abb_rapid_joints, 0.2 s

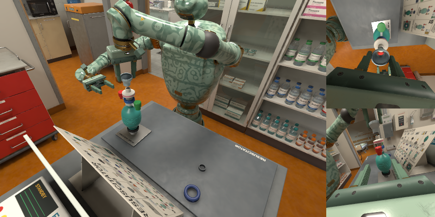R joints 69 49 -66 75 -40 79 -117, 557 -168 209, 1 100 0, 100 -1 0, 60. L joints 120 4 -88 52 156 -125 -12, 560 9 335, -4 -14 -99, 95 -32 0, 49. Torso joints 287. Base. Camera 925 489 625, -62 -49 -61, -63 77 2
T_ROB_R: MoveAbsJ [68.9,49.0,-65.5,75.0,-39.7,79.1,-117.2], vmax, fine, tool0;
T_ROB_R: g_MoveTo 60.3;
T_ROB_L: MoveAbsJ [120.3,3.9,-87.9,52.2,155.9,-125.4,-12.4], vmax, fine, tool0;
T_ROB_L: g_MoveTo 49.4;
Set_torso [287.3];
Set_base [0.0,0.0,0.0];

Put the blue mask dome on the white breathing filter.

T_ROB_L: MoveAbsJ [120.0,4.3,-87.7,52.4,155.6,-125.2,-12.7], vmax, fine, tool0;
T_ROB_L: g_MoveTo 46.1;
Set_base [0.0,0.1,0.0];
